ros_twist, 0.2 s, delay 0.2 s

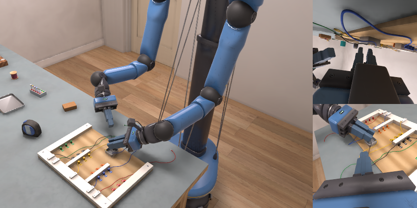R 568 -17 67, 36 80 -48, 92 -40 2, 0. L 630 66 50, 55 -71 -44, 79 61 0, 13. Camera 1115 710 821, -61 -54 -58, -69 72 6

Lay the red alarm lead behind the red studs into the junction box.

right_twist: {linear: {x: -0.111, y: 0.194, z: -0.008}, angular: {x: -0.16, y: 0.03, z: 0.31}}
right_gripper: {position: 0.057}
left_twist: {linear: {x: 0.018, y: 0.116, z: 0.099}, angular: {x: 0.57, y: -0.15, z: -0.04}}
left_gripper: {position: 0.000}
